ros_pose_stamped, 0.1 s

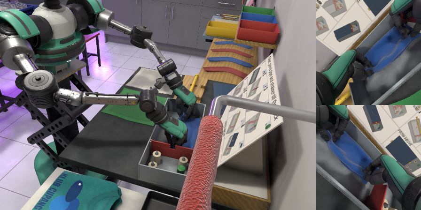R 699 -151 32, -1 1 -100, 92 40 0, 3, tips 16 34 126, 24 52 126, 7 53 126, -10 43 56, -22 42 51. L 672 18 31, 0 -2 -100, -100 5 0, 2, tips 15 -35 125, 24 -52 126, 7 -52 127, -10 -43 56, -22 -42 51. Base. Camera 909 -796 664, -33 75 -57, 90 43 4
right_pose: {position: {x: 0.6990, y: -0.1511, z: 0.0317}, orientation: {x: -0.547, y: -0.837, z: -0.004, w: 0.008}}
right_gripper: {position: 0.0030}
right_thumb: {thumb_x: 0.0158, thumb_y: 0.0342, thumb_z: 0.1259}
right_index: {index_x: 0.0240, index_y: 0.0516, index_z: 0.1261}
right_middle: {middle_x: 0.0068, middle_y: 0.0528, middle_z: 0.1263}
right_ring: {ring_x: -0.0100, ring_y: 0.0426, ring_z: 0.0559}
right_little: {little_x: -0.0216, little_y: 0.0415, little_z: 0.0512}
left_pose: {position: {x: 0.6725, y: 0.0181, z: 0.0314}, orientation: {x: 0.690, y: -0.724, z: 0.005, w: 0.005}}
left_gripper: {position: 0.0017}
left_thumb: {thumb_x: 0.0149, thumb_y: -0.0350, thumb_z: 0.1253}
left_index: {index_x: 0.0238, index_y: -0.0518, index_z: 0.1258}
left_middle: {middle_x: 0.0066, middle_y: -0.0517, middle_z: 0.1268}
left_ring: {ring_x: -0.0099, ring_y: -0.0425, ring_z: 0.0559}
left_little: {little_x: -0.0218, little_y: -0.0415, little_z: 0.0510}
base: {forward: 0.0000, left: 0.0000, turn_left: 0.000}

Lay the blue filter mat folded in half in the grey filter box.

right_pose: {position: {x: 0.6993, y: -0.1511, z: 0.0362}, orientation: {x: -0.547, y: -0.837, z: -0.004, w: 0.008}}
right_gripper: {position: 0.0000}
right_thumb: {thumb_x: 0.0168, thumb_y: 0.0555, thumb_z: 0.1189}
right_index: {index_x: 0.0217, index_y: 0.0431, index_z: 0.1230}
right_middle: {middle_x: 0.0056, middle_y: 0.0432, middle_z: 0.1216}
right_ring: {ring_x: -0.0101, ring_y: 0.0430, ring_z: 0.0557}
right_little: {little_x: -0.0209, little_y: 0.0407, little_z: 0.0518}
left_pose: {position: {x: 0.6728, y: 0.0180, z: 0.0359}, orientation: {x: 0.690, y: -0.724, z: 0.005, w: 0.005}}
left_gripper: {position: 0.0000}
left_thumb: {thumb_x: 0.0163, thumb_y: -0.0546, thumb_z: 0.1185}
left_index: {index_x: 0.0217, index_y: -0.0435, index_z: 0.1227}
left_middle: {middle_x: 0.0059, middle_y: -0.0422, middle_z: 0.1211}
left_ring: {ring_x: -0.0100, ring_y: -0.0428, ring_z: 0.0556}
left_little: {little_x: -0.0215, little_y: -0.0415, little_z: 0.0510}
base: {forward: -0.0001, left: 0.0001, turn_left: 0.000}
